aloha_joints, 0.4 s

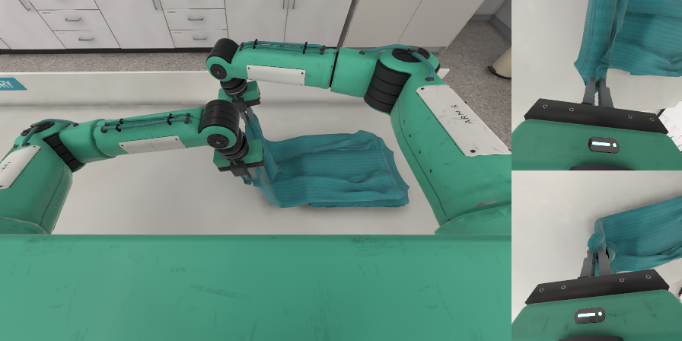R joints 83 6 -94 77 79 -97 72, 604 23 978, 0 -25 -97, 1 -97 25, 8. L joints 62 30 -78 126 68 -87 92, 401 15 980, 0 -26 -97, 1 -97 26, 7. Torso joints 718. Base. Head 0 60. Camera 123 1 1492, 49 0 -87, 0 -100 0
[1.083, 0.520, -1.363, 2.201, 1.187, -1.516, 1.603, 0.07, 1.443, 0.098, -1.645, 1.347, 1.379, -1.701, 1.253, 0.07, 0.718, 0.000, 0.000, 0.000, 0.001, 1.049]

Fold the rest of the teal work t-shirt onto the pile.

[1.091, 0.511, -1.363, 2.199, 1.193, -1.527, 1.610, 0.06, 1.449, 0.104, -1.646, 1.354, 1.386, -1.699, 1.253, 0.06, 0.718, 0.000, 0.000, 0.000, 0.001, 1.046]
